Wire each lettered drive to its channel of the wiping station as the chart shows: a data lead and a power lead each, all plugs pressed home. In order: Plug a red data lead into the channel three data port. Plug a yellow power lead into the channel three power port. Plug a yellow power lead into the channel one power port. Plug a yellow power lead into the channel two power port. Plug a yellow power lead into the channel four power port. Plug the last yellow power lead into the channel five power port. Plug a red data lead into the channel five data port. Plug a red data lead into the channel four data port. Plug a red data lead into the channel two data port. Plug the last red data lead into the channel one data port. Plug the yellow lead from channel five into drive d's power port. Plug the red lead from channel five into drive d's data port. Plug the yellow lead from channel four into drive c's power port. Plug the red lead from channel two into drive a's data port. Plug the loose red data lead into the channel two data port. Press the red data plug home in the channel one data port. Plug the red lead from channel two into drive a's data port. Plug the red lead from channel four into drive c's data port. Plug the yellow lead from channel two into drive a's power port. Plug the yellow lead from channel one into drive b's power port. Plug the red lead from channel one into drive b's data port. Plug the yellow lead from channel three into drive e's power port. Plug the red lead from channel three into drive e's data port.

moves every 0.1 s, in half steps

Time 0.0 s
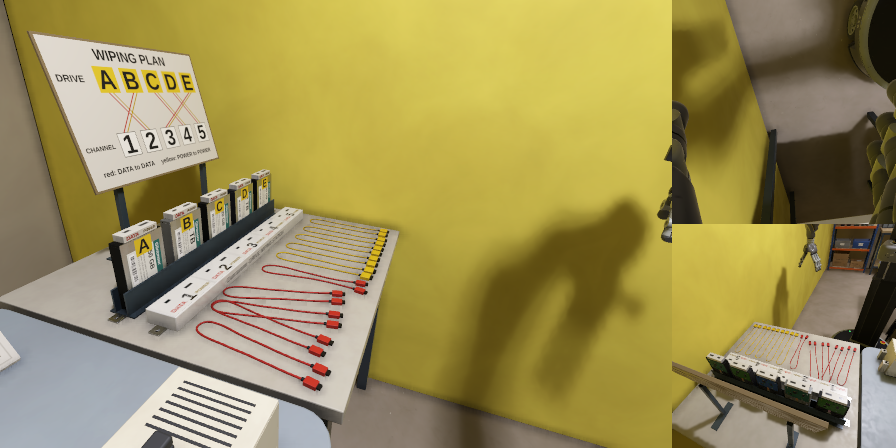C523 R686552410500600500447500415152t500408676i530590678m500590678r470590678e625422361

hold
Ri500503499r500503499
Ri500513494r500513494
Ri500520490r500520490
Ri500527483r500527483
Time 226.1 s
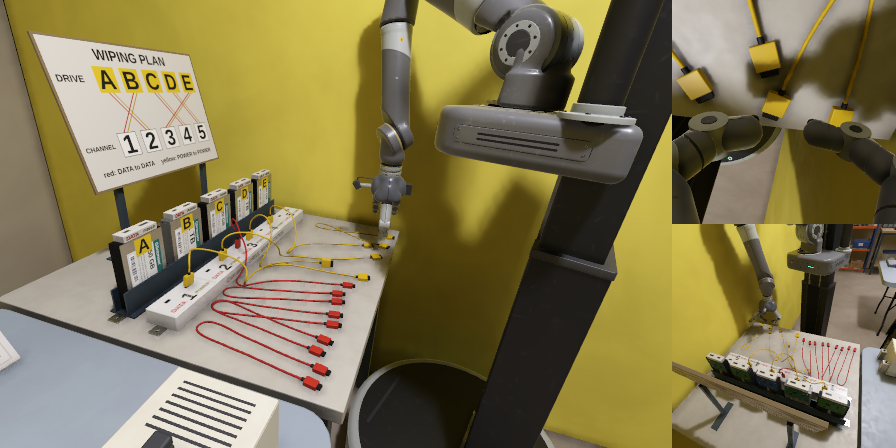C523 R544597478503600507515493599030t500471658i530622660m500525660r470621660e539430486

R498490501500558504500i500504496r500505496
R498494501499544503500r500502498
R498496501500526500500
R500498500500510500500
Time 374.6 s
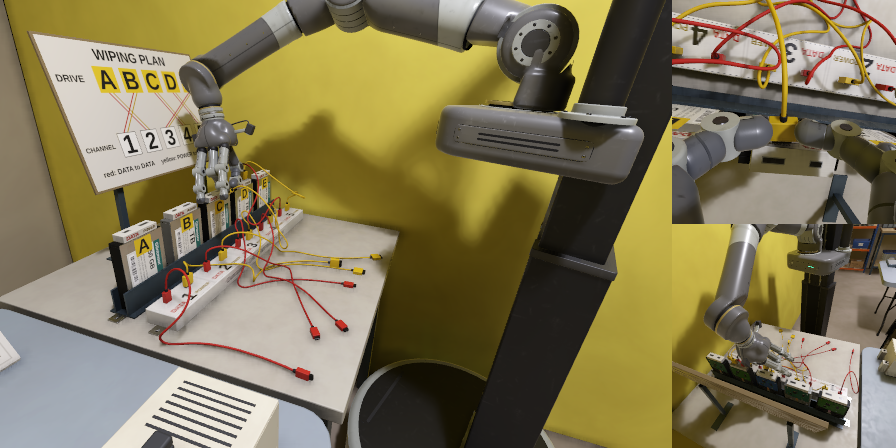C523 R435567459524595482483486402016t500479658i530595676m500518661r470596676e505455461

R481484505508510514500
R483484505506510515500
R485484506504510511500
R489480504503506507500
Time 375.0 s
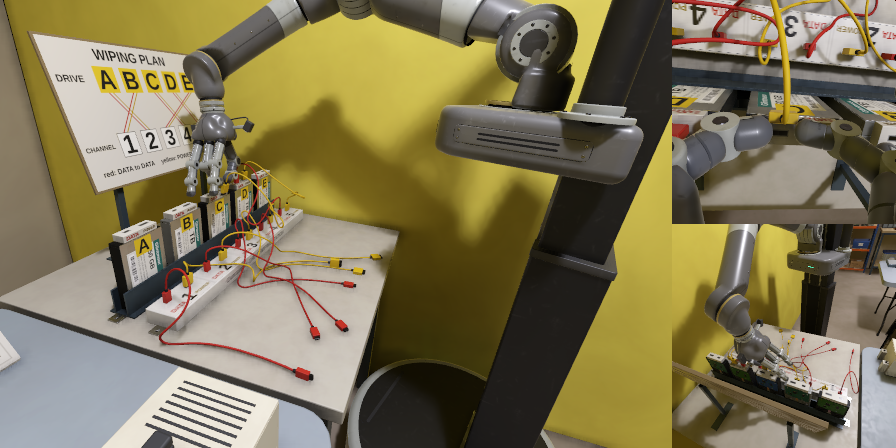C523 R431564460514598485477489403016t500479658i530595676m500518661r470596676e508449462

R487476505508504505500
R483476507520506501500
R483482505519506499500
R489492500510504498500
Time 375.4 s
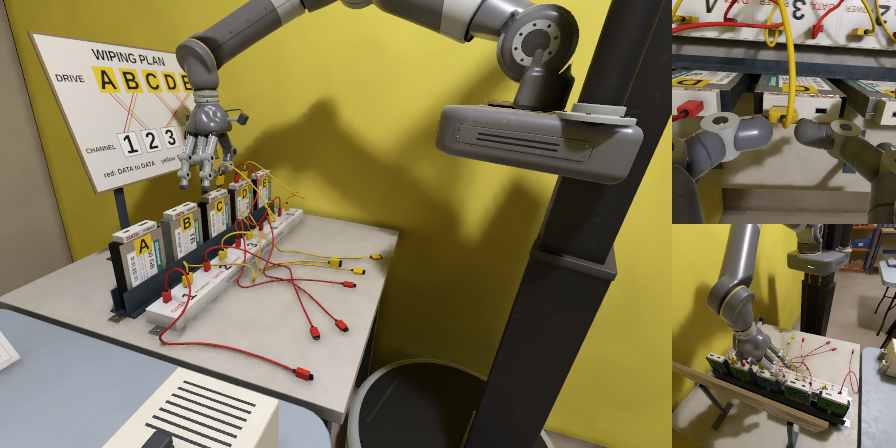C523 R427559461511599496473499404016t500479658i530595676m500518661r470596676e507445458

hold
hold
hold
hold
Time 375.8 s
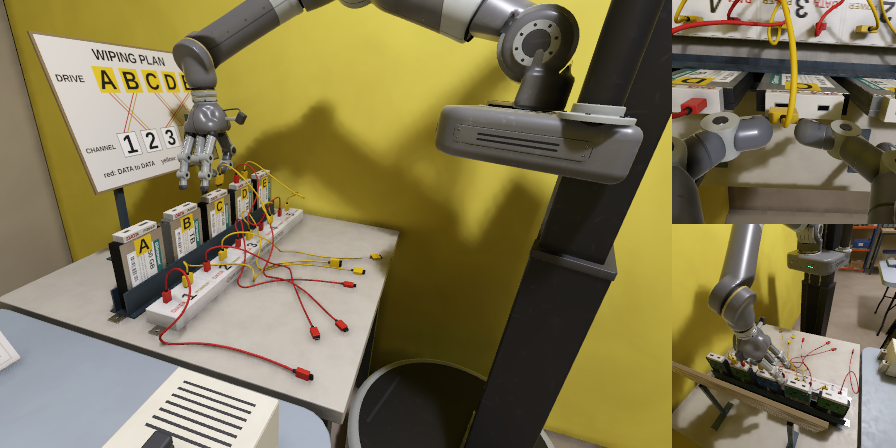C523 R427559461512599497472500404016t500479658i530595676m500518661r470596676e506445457

hold
hold
R498506501499502487500
R494512500497506475500
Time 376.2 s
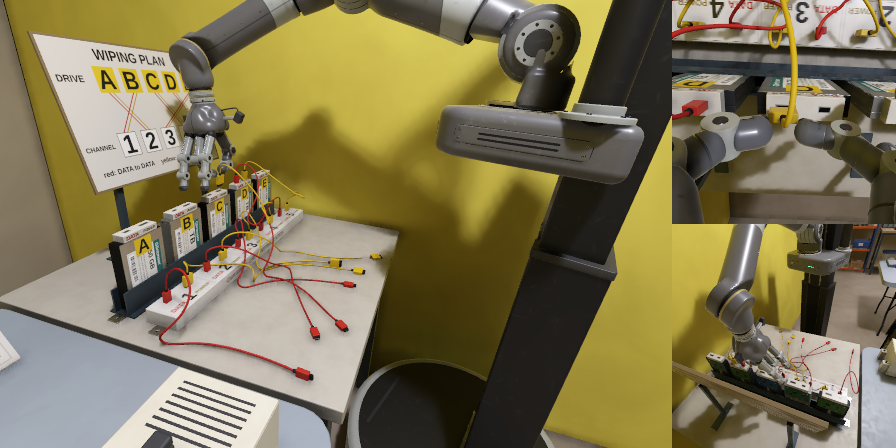C523 R427560462518598496471501404016t500479658i530595676m500518661r470596676e505448456

R492516497496504480500
R497512497
hold
R500500500
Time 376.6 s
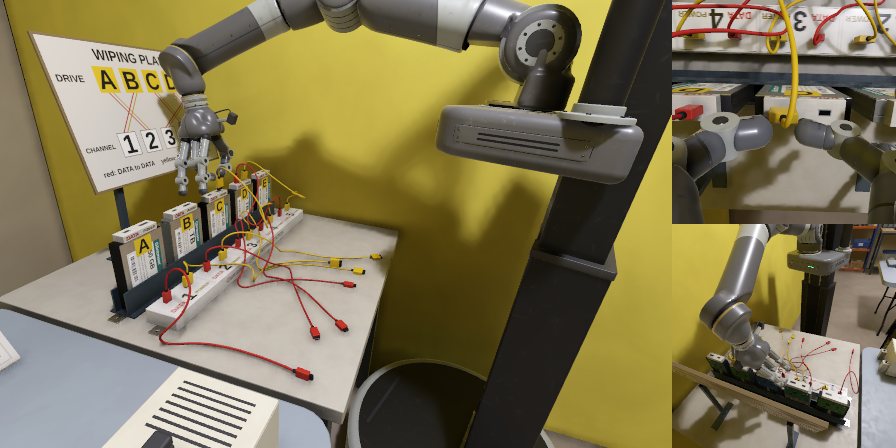C523 R426561461524597494470502405016t500479658i530595676m500518661r470596676e500458452

hold
hold
hold
hold
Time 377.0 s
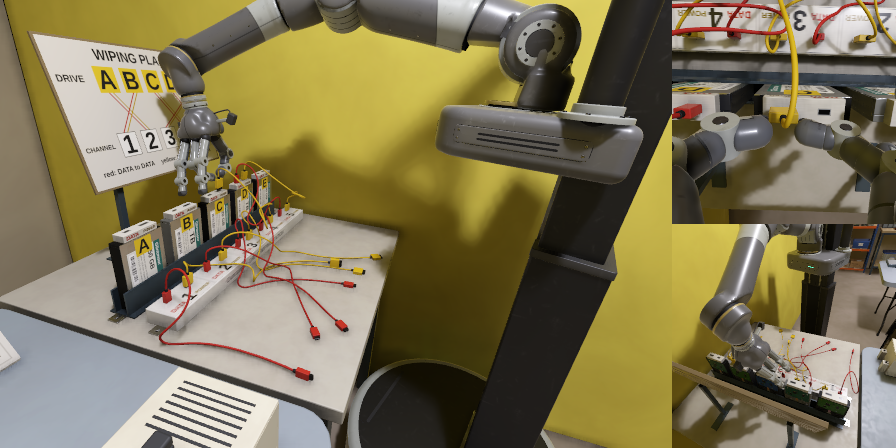C523 R426562461524597495470502405016t500479658i530595676m500518661r470596676e500458452

hold
R501502502
R501504502
R499504503
R498504501
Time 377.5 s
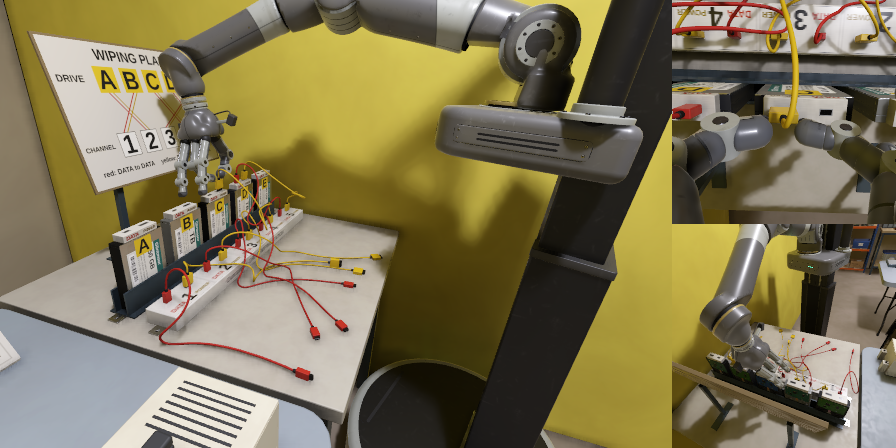C523 R426562462524597495470502405016t500479658i530595676m500518661r470596676e500459452

R498504501
R499506498
R499510498
hold
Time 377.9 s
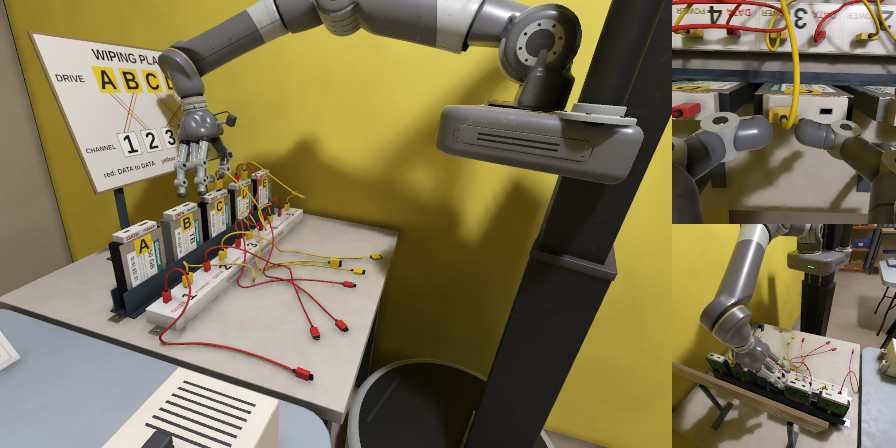C523 R425563462524597495470502405016t500479658i530595676m500518661r470596676e500459452

R501508497
hold
hold
hold
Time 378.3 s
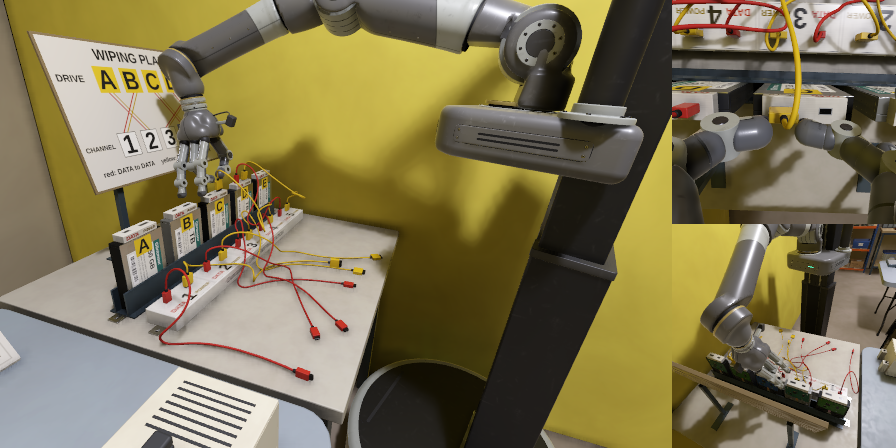C523 R425563461524597495470502405016t500479658i530595676m500518661r470596676e500459452

hold
R500510500t500514492m500477486
R501512497t500518489m500471481
R501514497t500519489
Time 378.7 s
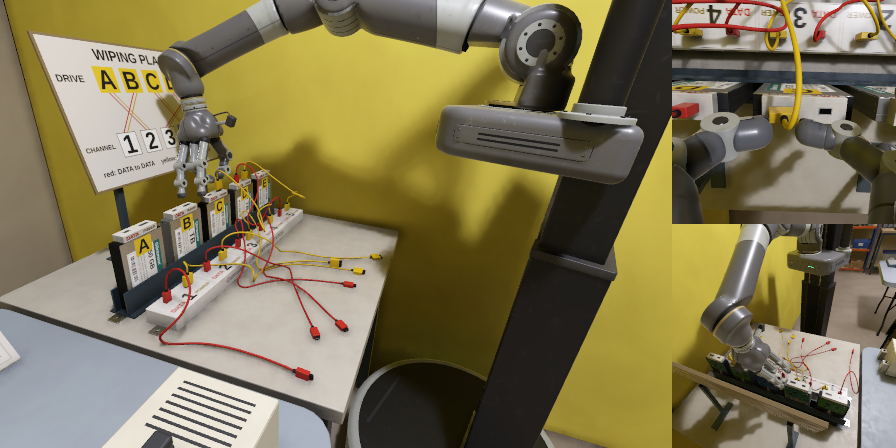C523 R425563461524597495470502405016t500479658i530595676m500519661r470596676e500460452

R501518497i500499500m500470480r500499500
R503520497
R503522497
R503522497
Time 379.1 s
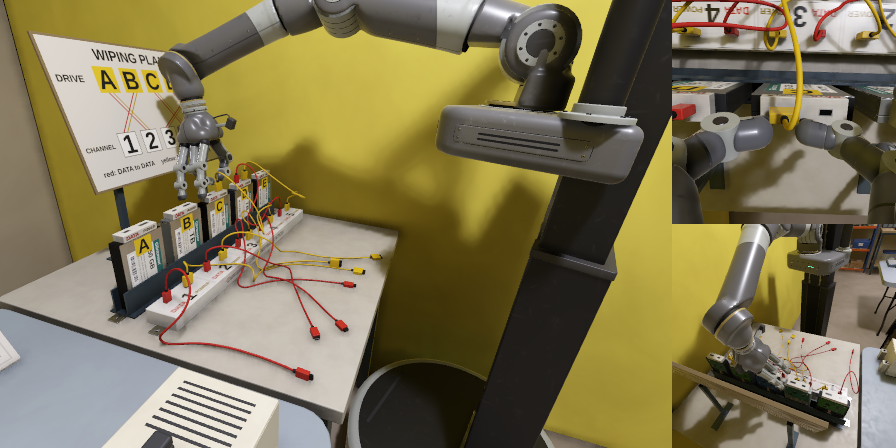C523 R425564461523597495470502405016t500479658i530594676m500519661r470594676e500460451

hold
hold
hold
R501508497
R499500498t500514492m500476486
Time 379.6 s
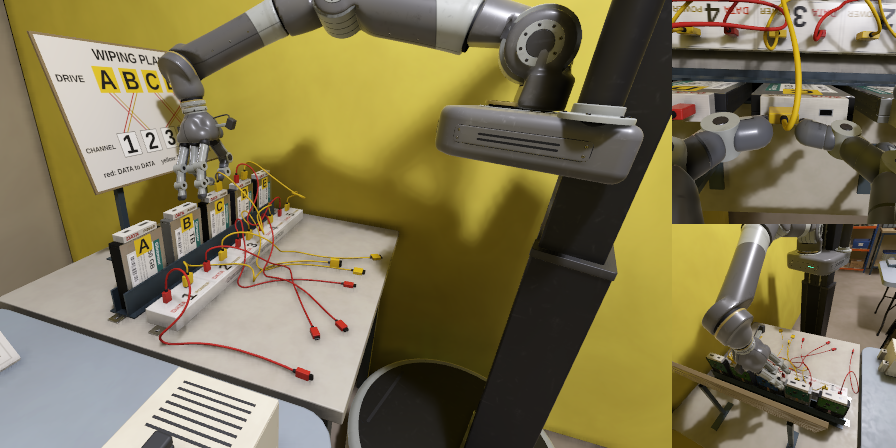C523 R425564461524597495470502405016t500479658i530594676m500518661r470595676e500460452

Rt500505497m500491496
R499500498t500499500m500501500
Rt500498500m500502500
Rt500496500m500504500
Rm500504500
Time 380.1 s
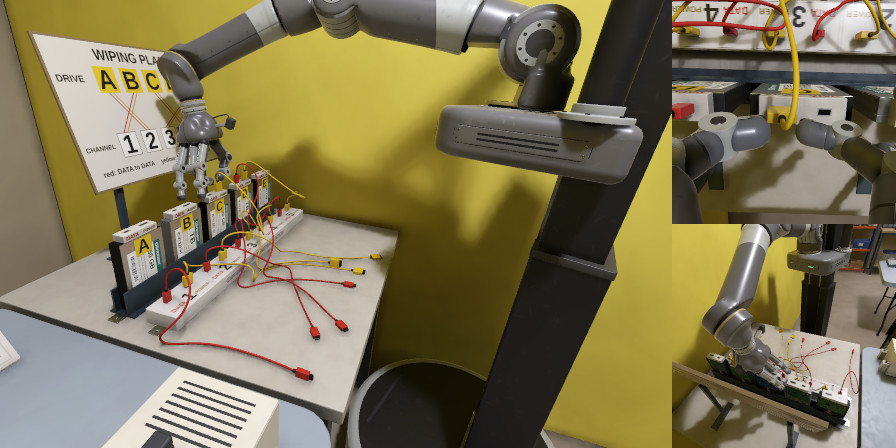C523 R425564461524597495470502405018t500478658i530594676m500519661r470595676e499461451

Rt500498500i500507497m500503500r500507497
Ri500516491r500518490
Ri500517491r500520489
Ri500516490m500500499r500519487
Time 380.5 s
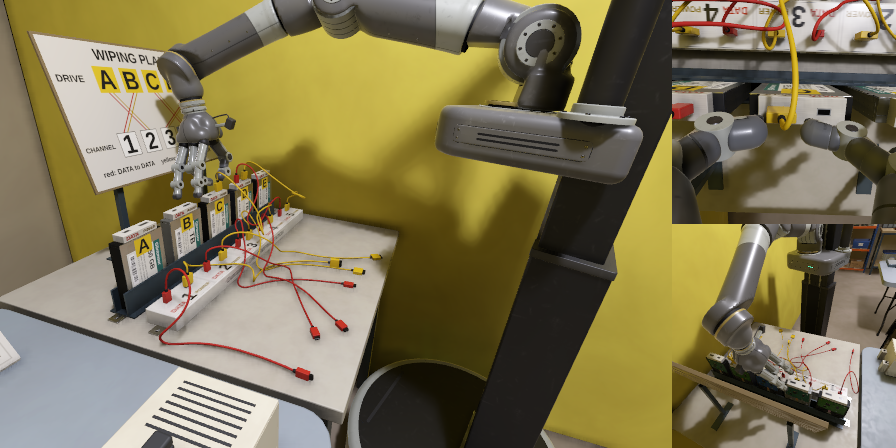C523 R425564461524597495470502405024t500475658i530605671m500522661r470606670e499461451

Rt500501500i500513490r500513491
Ri500511491r500509493
Ri500508494
R502498499t500497500m500503500r500502498
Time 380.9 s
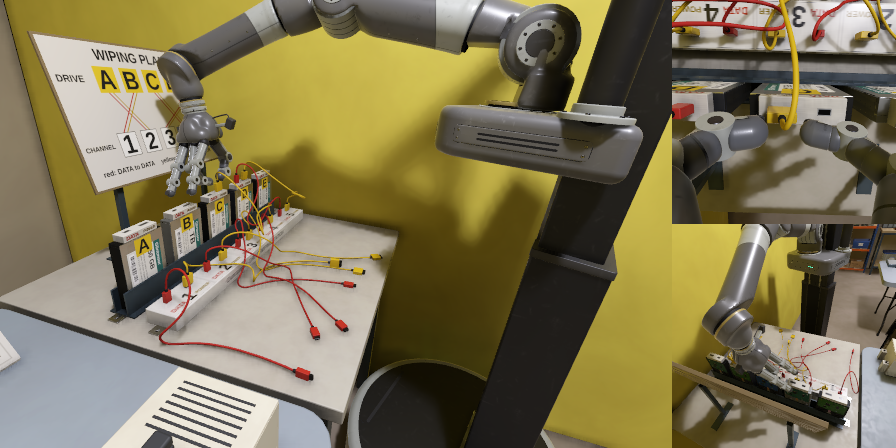C523 R425564461524597495470502405023t500476658i530621659m500522660r470624658e499461451

R502488499i500502499
R500476500m500503500
R502458499r500503497
R507442497
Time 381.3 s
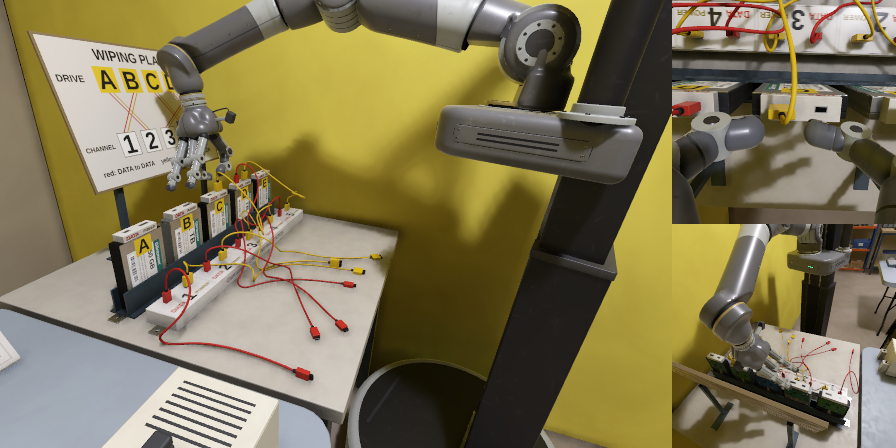C523 R425559461524597495470502405029t500473658i530623658m500525660r470622660e500456451

R523440487500492500500t500499500i500502498
R539454474501480502500t500504500i500502498m500496500r500503497
R552488458499464503500t500503499i500501499m500497499r500502498e532426511
R561520448499452503500t500508497i500499501m500489495r500499500
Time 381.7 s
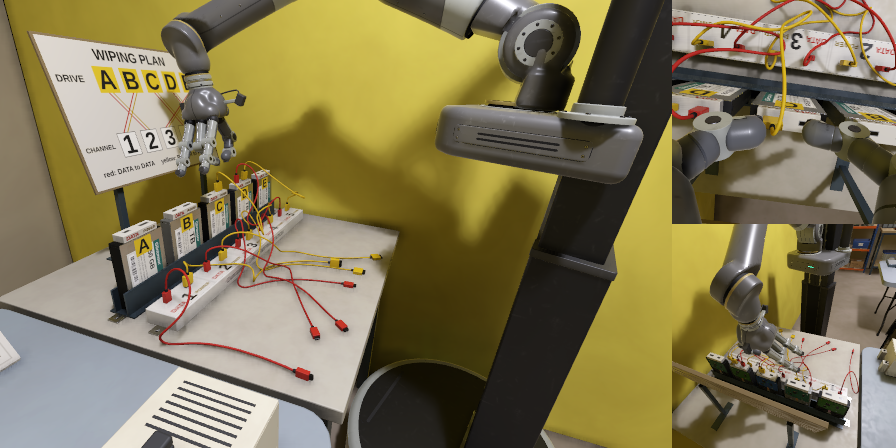C523 R433550455522597498485502401025t500475658i530622659m500523660r470621660e507440453

R567538440498444505500t500501499i500502498m500497499r500503497
R574542430498436505500t500505498i500499500m500491497r500501499
R579542426496434506500t500497502i500503497m500503503r500506494
R579544428495434504500t500502500i500502498m500497500r500504497
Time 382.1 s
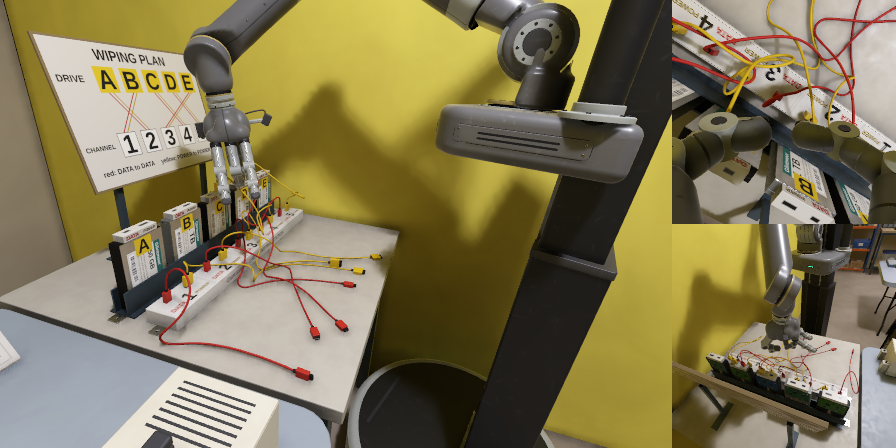C523 R449560440517598507533501405014t500479656i530619662m500516657r470619662e512429452

R578544431495434504500t500498502i500503497m500505503r500503497
R578544429493434503500t500499501i500503497r500505496
R579544426493434503500i500503497r500504496
R578544429493434503500i500507494
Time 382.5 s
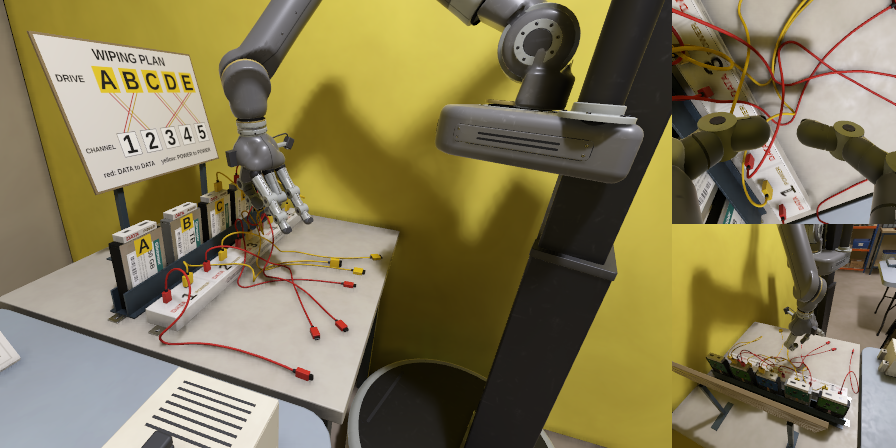C523 R464569427511599509571499430019t500477658i530618663m500520660r470623659e514424449

R578544431492434501500e493502483
R578544431491434499500i500505496e488508479
R578544431493434498500i500503497e481512467
R578544429493434498500
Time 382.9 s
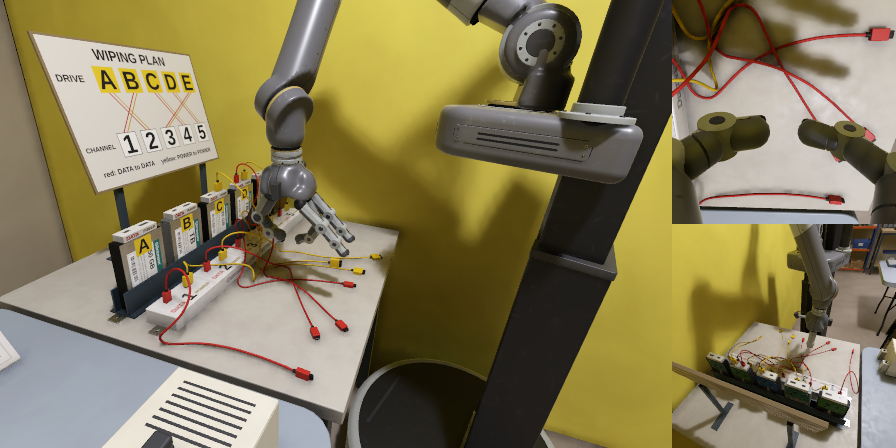C523 R484580409505600508598497481021t500477658i530623658m500521660r470625657e511425443

R579546428493434498500
R578544429492434497500
R575542432494436496500
R572540436494440496500
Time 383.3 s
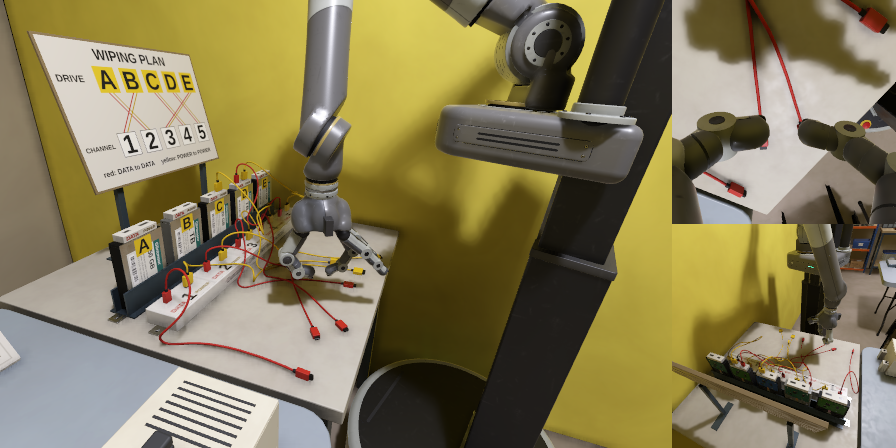C523 R501590393504600505594495533021t500477658i530625657m500521660r470625657e504430429

R557532448496452495500
R538522466497468497500
R519512484497484499500
R509504495500494500500
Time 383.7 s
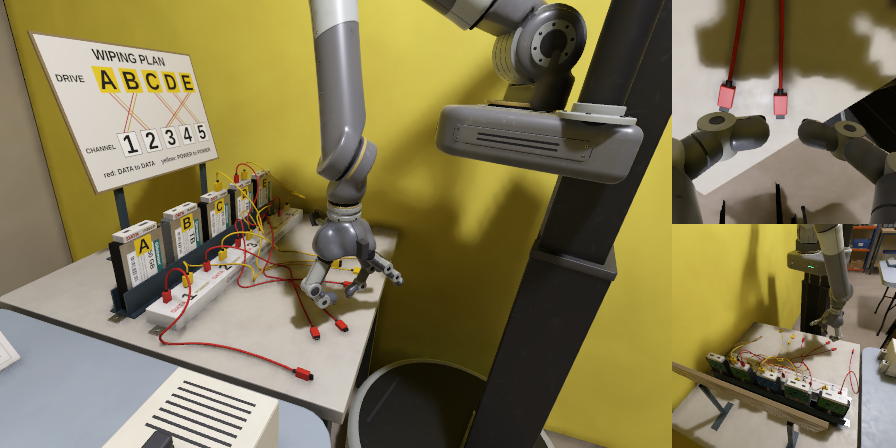C523 R510595385505600504582494557021t500477658i530625657m500521660r470625657e501435419

Re498502507
hold
hold
R498500501
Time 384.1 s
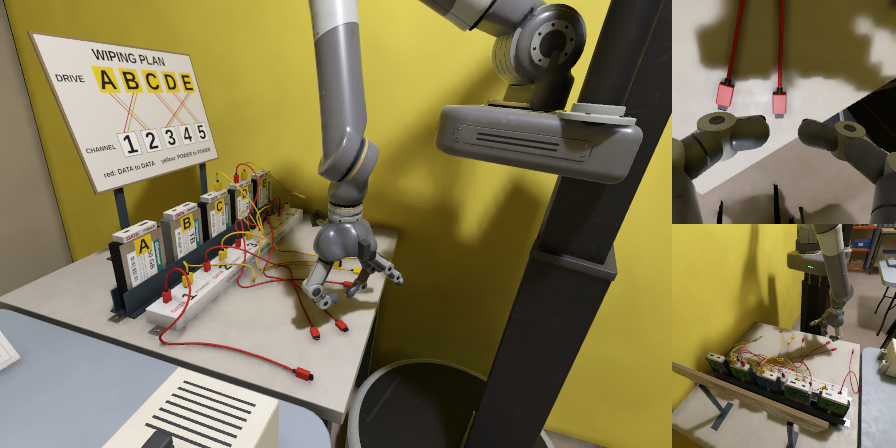C523 R511595384505600504581494558021t500477658i530625657m500521660r470625657e501436420

R498508501
R499518503
R499532503500498500500
R501546504
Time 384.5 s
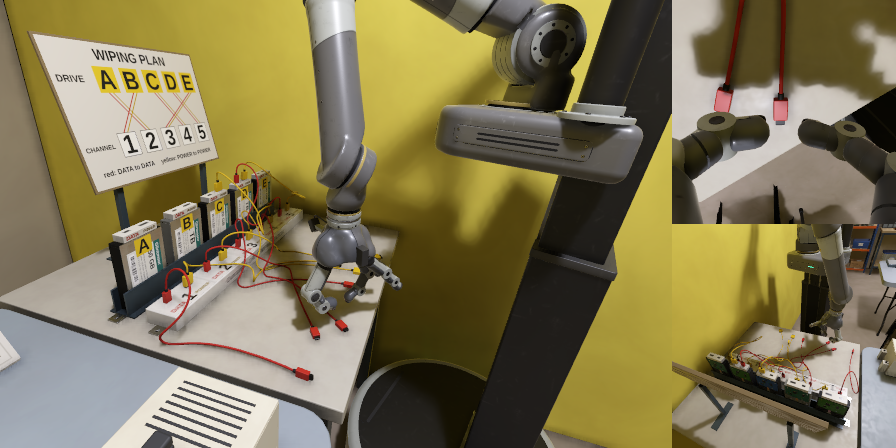C523 R510600385505600504581494558021t500477658i530625657m500521660r470625657e499439419

R500550504500498500500
R499544503
R499530503498498501500
R501516502
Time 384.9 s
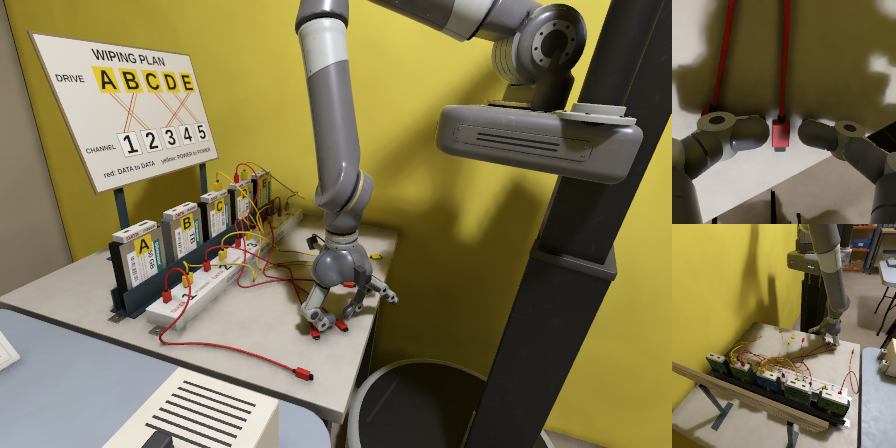C523 R510609385505600504580494559021t500477658i530625657m500521660r470625657e496449419

hold
hold
hold
R499504498
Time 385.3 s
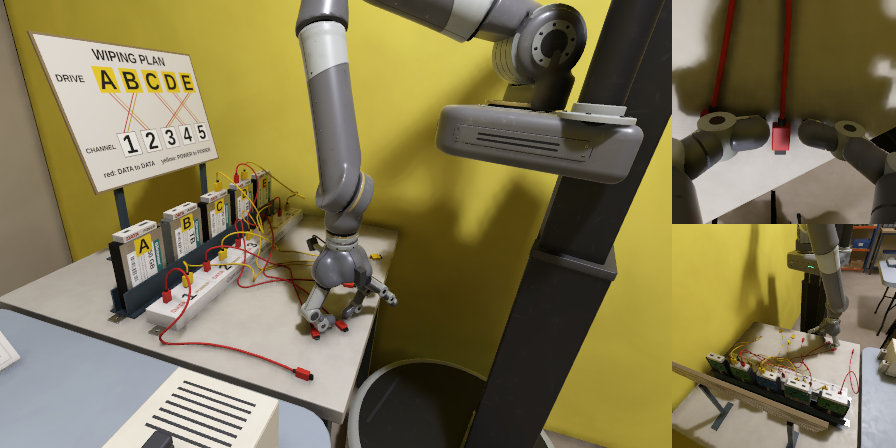C523 R510610385504600503580495560021t500477658i530625657m500521660r470625657e496449419

R500506496
Rt500505500m500495500
hold
Rm500495500
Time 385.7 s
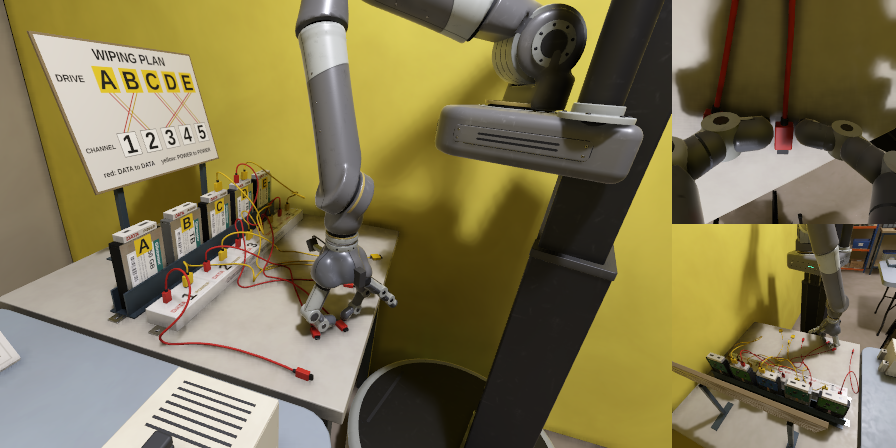C523 R510610385504600502580495560013t500481657i530625657m500518660r470625657e496449419

Rt500503501m500495500
Rt500503501m500495500
Rt500498501m500499500
Rt500501499i500497502m500495497r500498502
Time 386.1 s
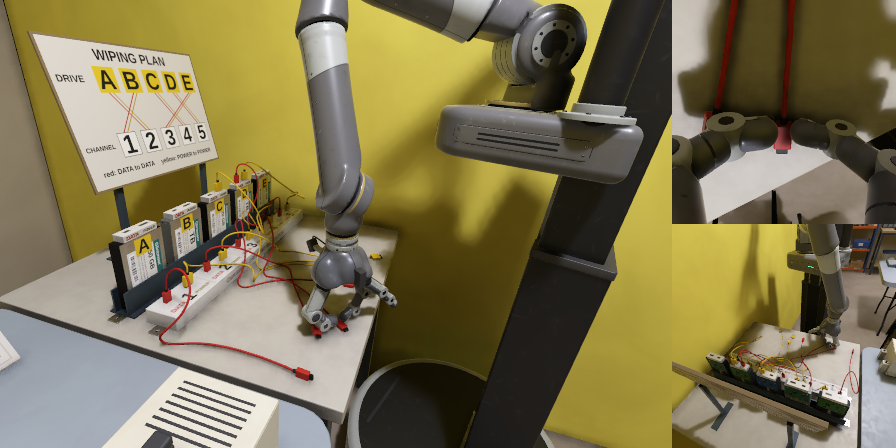C523 R510610385504600503580495560009t500483658i530625657m500515661r470625657e496449419

Ri500495505r500495504
R500496500t500503499i500494505m500494497r500494505
R500484500i500494505m500495498r500494505
R500466500
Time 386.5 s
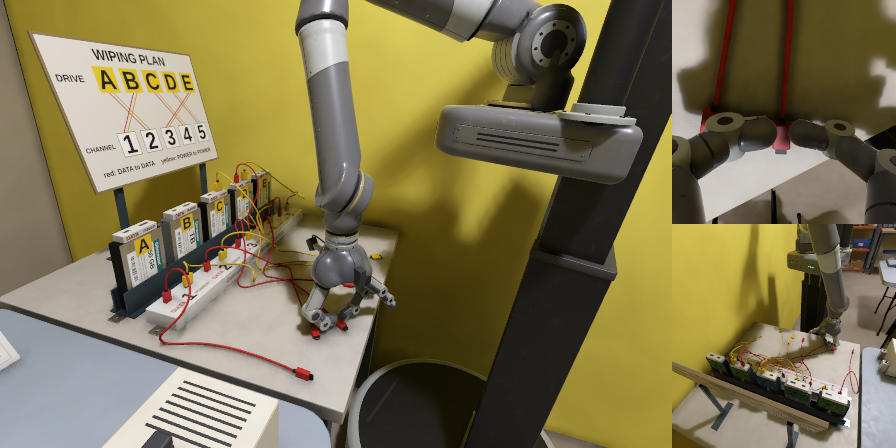C523 R510608385505600503580494560008t500482658i530619662m500514660r470619661e496448419

R503444501t500504498i500496503m500494498r500495504
R501442502i500496503m500493497r500495503
R501456502t500505497i500495503r500495503e518460508
R501476502t500506497i500496503m500492496r500496503
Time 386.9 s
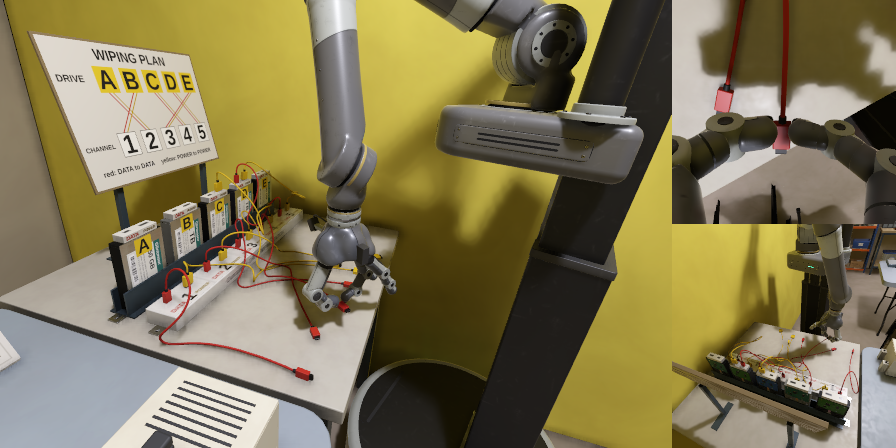C523 R510597385504600503580494560008t500483658i530614666m500513660r470613666e501437420

Ri500496503m500491496r500497502
Rt500507496i500497502m500490495r500497502
R499500498i500496502m500489495r500497502
Rt500508496i500496502m500488494r500497502
